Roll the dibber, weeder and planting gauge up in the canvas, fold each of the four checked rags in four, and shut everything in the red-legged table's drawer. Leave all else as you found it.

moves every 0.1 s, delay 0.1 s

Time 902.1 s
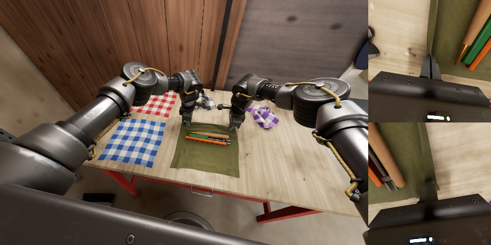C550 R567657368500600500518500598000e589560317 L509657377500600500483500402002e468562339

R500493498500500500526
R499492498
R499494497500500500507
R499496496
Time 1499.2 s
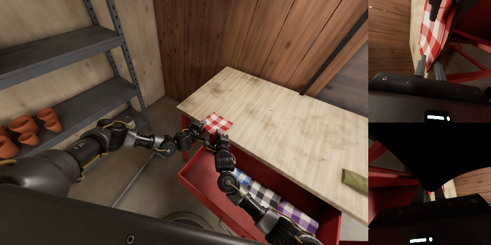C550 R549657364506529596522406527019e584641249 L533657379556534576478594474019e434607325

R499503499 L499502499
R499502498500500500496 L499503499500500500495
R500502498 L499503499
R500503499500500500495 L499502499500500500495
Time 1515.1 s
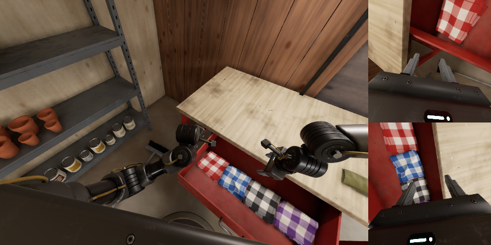C550 R594643312501595533560473576080e648551277 L521653348526586544449551431050e450635292

R550493491493501499503e526489454 L484502512506495502500
R550495490493502500500e522491454 L485502510506496502500
R549496489494502500503 L486501508505497502500
R549497489495501500500 L488501506504497501500
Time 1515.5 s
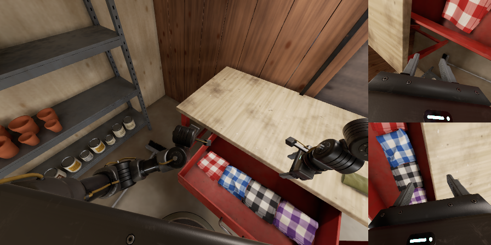C550 R615641308502597523561480577086e658548258 L514654353520583552451555432050e442633297

R549498489496500500503 L488500506504498501500
R550499489496501499500 L489499506503498501500
R550500488496501499503 L489500505503498501500
R549499489496501500500 L489500505503498501500
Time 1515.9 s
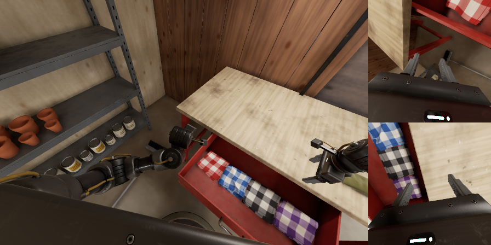C550 R635641303502598518562485577092e662549243 L510654355517580557453558433050e436631300

R550499488496501500503 L488500506504499501500
R549499489497501500500 L489499505504499501500
R549499488497500499504 L489500505503498501500
R550499488496500499500e500497490 L489500505503498501500
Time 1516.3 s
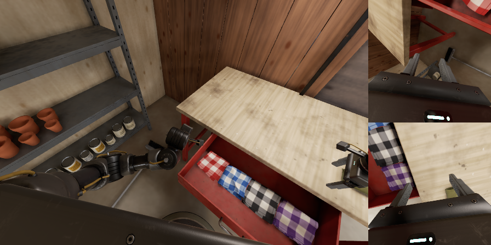C550 R656640298502599513562489578099e663550234 L505653357515577562453560435050e431628303

R549499489496501500503 L489500505503498501500
R549499490496501500500 L488500505504498501500
R549500489496501499503 L488499506504498500500
R548500489497501499500 L487500505504499500500
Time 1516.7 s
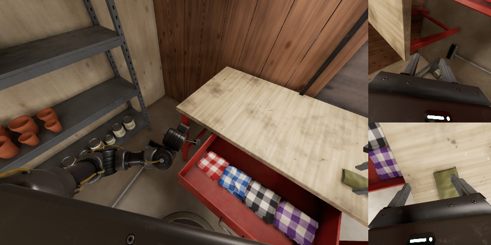C550 R676640294502600507563494577105e663549234 L500653359512574566454563437050e426624307

R547500489497501499500 L486499505504499501500
R545501489497500500500 L480499506505498501500
R542503491497500500500 L475500507505498500500e481489505
R537505492497500500500 L469501507506498499500e476493498
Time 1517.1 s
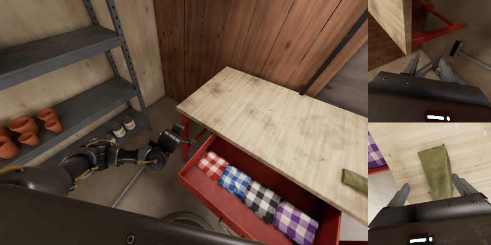C550 R695641289501600503563497577105e662549240 L492653362510570571455567441050e418620310

R533506493 L466500507507498499500e472493495
R527507494499500500500 L466499507507498500500
R522506495499501500500 L470500505506498500500
R516505497499501500500 L478501504504499500500e480500489
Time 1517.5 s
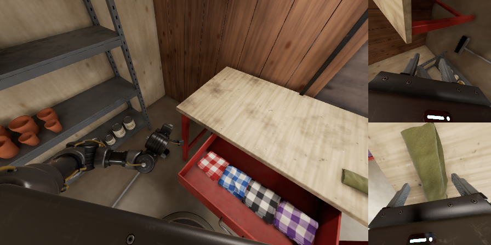C550 R707643287500600501564499577105e660553251 L480653364509563578457573446050e408617309

R510503498499500500500 L486500503503500499500
R505501499 L493500501
hold
hold
